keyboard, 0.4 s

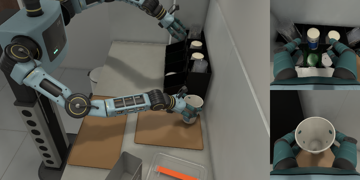R 260 748 721, 80 50 33, 39 0 -92, 72, tips 19 -43 131, 19 44 131, -19 42 132, -19 -40 131. L 243 566 1080, 76 64 -12, -11 -5 -99, 72, tips 19 44 131, 19 -44 131, -19 -46 131, -19 44 131. Base. Camera 855, 0 67 74, 100 0 0

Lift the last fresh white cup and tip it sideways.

R> a5 r86 w2 i1 e1 j1 x15 L> a41 r3 s60 k35 q10 j11 middle 0 1 1
